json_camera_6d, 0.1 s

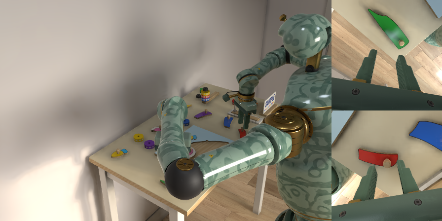R 339 57 1467, 3 87 48, -29 -46 84, 36. L 26 182 1105, 3 87 48, 99 4 -14, 35. Base. Camera 826, -3 -87 -49
{"right": {"position": [0.339, 0.057, 1.467], "rotation": [-0.958, 0.165, -0.235, -0.286, -0.457, 0.842], "gripper": 0.036}, "left": {"position": [0.026, 0.182, 1.105], "rotation": [0.140, -0.483, 0.864, 0.990, 0.043, -0.137], "gripper": 0.035}, "base": [0.000, 0.000, 0.000]}

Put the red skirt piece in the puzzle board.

{"right": {"position": [0.340, 0.065, 1.473], "rotation": [-0.958, 0.164, -0.234, -0.284, -0.457, 0.843], "gripper": 0.036}, "left": {"position": [0.026, 0.182, 1.105], "rotation": [0.140, -0.483, 0.864, 0.990, 0.043, -0.137], "gripper": 0.035}, "base": [0.000, 0.000, 0.000]}
